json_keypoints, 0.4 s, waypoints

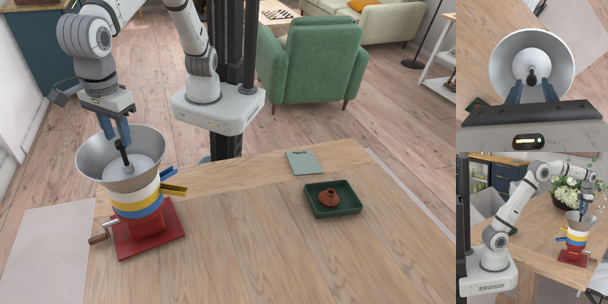R 641 143 358, 0 0 -100, 0 -100 0, 40. Base. Camera 972 600 756, -67 -35 -66, -47 88 0
{"arm": {"points": [641.0, 143.0, 477.9, 641.3, 173.4, 357.9, 641.2, 112.9, 357.9]}, "base": [0.0, 0.0, 0.000]}

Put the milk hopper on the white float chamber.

{"arm": {"points": [595.5, 132.5, 517.9, 595.5, 177.9, 397.9, 595.3, 87.4, 397.8]}}
